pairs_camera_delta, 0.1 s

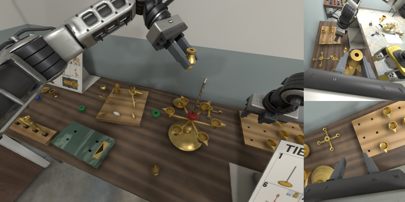R 377 61 468, 18 42 89, 88 33 -33, 48. L 103 -111 342, 64 77 9, -61 56 -56, 35. Base. Head 8 45. Camera 528, 0 -71 -71

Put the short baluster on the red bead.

R: position x=+0 y=+0 z=+0 | L: position x=+6 y=+3 z=-1 rotation rx=+0.0 ry=+0.0 rz=-0.1 grip=-10 | base forward=+0 left=+0 turn_left=+0.0
